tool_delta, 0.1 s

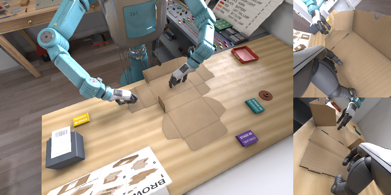R -120 617 365, 17 98 1, 98 -17 6, 17, tips 17 25 106, 17 70 107, 6 44 74. L 148 614 487, 0 100 -1, 88 0 47, 46, tips 14 -5 123, 15 -89 124, 6 -44 74. Base. Camera 1369, -4 84 54, 100 4 0

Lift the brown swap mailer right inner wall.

R500499513500500500501t500500500i500500500m500500501 L501502515500501500485t500488500i501505501m500500500 B500500500
